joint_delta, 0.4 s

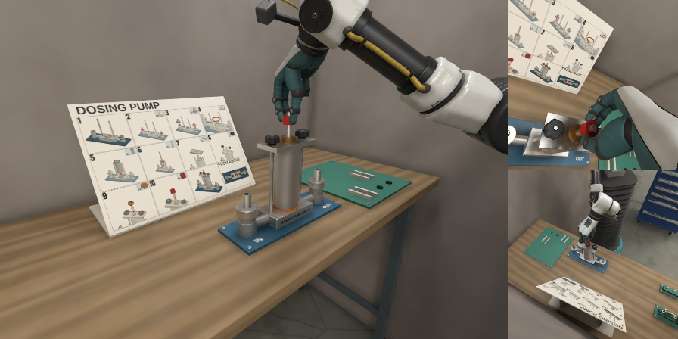R joints 36 7 88 -28 -103 48, 535 -368 1062, -2 -2 -100, 45 -89 0, 18, tips 15 29 125, 23 63 125, 6 62 125, -10 43 56, -22 42 51. Torso joints 443. Base. Camera 542 182 1133, 11 -94 -33, -99 -12 -1

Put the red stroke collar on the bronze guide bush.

R475499487503533521485t499514496i499495499m500491496r500500500l500500500 B500500500
